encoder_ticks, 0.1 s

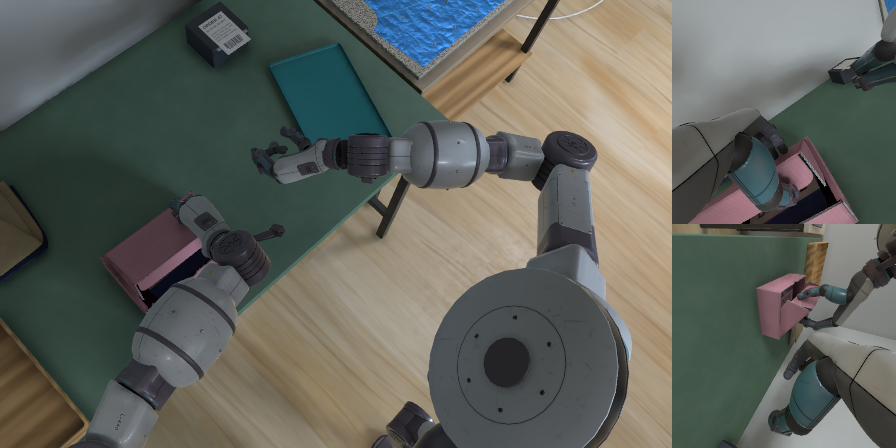R joints 56 62 -38 124 35 -42 -45, 738 -269 176, 86 -27 -44, 22 96 -16, 38, tips 21 18 153, 22 97 155, 8 55 93. L joints 104 33 -93 115 26 -76 83, 730 -30 132, 24 -2 -97, -96 13 -24, 54, tips 21 -21 153, 30 -95 154, 6 -95 154. Torso joints 450. Base. Camera 266 327 1509, 17 -37 -91, -77 -63 11
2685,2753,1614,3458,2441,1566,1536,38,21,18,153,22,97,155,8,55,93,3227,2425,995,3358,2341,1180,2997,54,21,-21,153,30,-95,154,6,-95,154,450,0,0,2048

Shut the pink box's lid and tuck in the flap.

2769,2748,1554,3409,2511,1504,1422,25,21,27,153,23,86,155,8,55,93,3203,2430,970,3376,2239,1181,3042,39,21,-24,153,30,-95,154,6,-94,154,450,0,0,2048
